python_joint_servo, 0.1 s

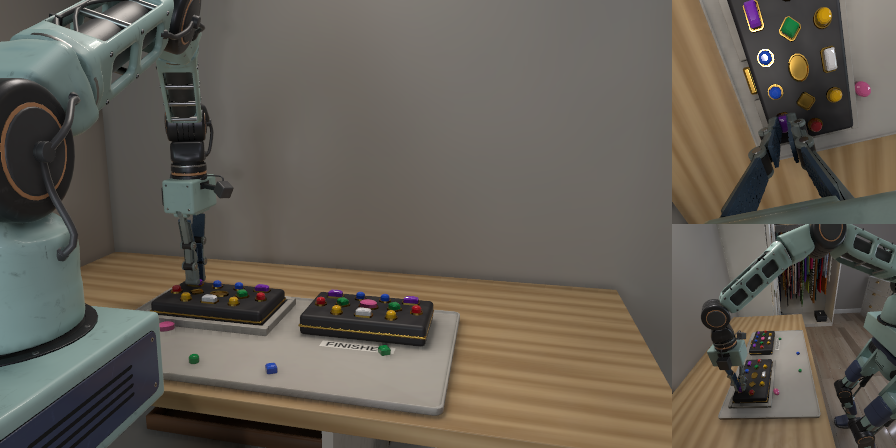R joints -3 62 21 63 -22 58 -64, 654 148 70, 1 0 -100, -100 2 -1, 11. Torso joints 414. Base. Camera -350 -375 417, 95 23 -23, 24 -97 0
arm.servo_j([-0.047, 1.087, 0.369, 1.104, -0.390, 1.010, -1.112])
arm.gripper.move(0.011)
torso.move(0.414)
base.move(0.000, 0.000, 0.000)

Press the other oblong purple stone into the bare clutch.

arm.servo_j([-0.047, 1.091, 0.370, 1.095, -0.388, 1.020, -1.114])
arm.gripper.move(0.000)
